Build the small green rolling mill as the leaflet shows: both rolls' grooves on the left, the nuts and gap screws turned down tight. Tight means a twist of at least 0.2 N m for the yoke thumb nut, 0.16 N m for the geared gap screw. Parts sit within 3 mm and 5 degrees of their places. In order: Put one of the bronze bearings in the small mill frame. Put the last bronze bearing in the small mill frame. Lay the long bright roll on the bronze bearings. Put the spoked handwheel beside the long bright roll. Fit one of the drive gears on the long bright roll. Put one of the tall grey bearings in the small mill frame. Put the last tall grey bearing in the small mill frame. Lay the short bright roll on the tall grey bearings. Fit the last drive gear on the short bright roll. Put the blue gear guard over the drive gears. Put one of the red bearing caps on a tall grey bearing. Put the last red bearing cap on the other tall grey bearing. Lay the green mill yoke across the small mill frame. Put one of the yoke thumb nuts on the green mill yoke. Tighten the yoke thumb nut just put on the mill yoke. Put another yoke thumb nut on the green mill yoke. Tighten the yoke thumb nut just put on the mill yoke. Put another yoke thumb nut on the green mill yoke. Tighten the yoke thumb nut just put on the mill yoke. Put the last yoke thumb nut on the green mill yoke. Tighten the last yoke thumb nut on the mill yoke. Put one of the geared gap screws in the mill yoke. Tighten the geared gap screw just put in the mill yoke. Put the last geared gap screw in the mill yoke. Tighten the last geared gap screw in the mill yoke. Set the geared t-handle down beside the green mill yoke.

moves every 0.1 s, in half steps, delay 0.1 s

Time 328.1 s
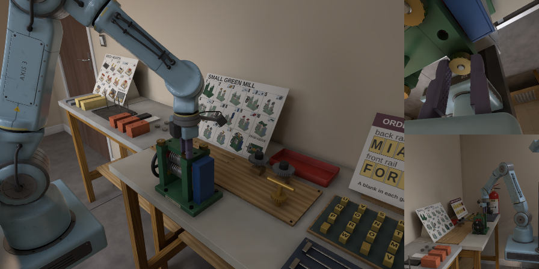C526 R489591400500600500528500404023e423492393

R495498494501520502500
R505500496500464500500
R511500501500418500500e512502486
R511500507500398500500
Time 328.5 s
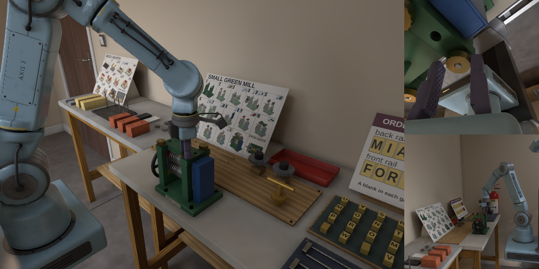C526 R490591399499600500546501411032e424492391

R512500508500394500500
R510500512500394500500
R506500513502394499500
R504500515502392499500
